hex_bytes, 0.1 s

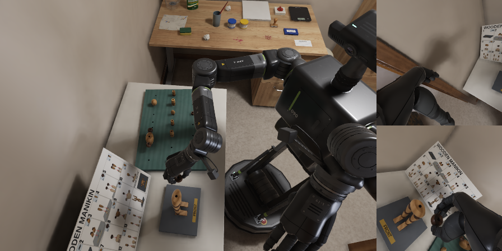R -47 811 305, -3 100 0, -95 -3 -32, 24, tips 15 26 124, 23 65 125, 6 65 125, -10 43 56, -22 41 51. L 194 523 94, 0 100 0, 58 0 81, 96, tips 15 12 123, 21 -106 124, 4 -106 125, -13 -107 122, -28 -104 102. Base. Camera 1050, -1 83 55, 100 1 0

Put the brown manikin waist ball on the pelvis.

8B1855802800800800E748008008008008008008008008008008008008008008007FD7FE801800800800000800800800800800800800800800800800800800800800800800800
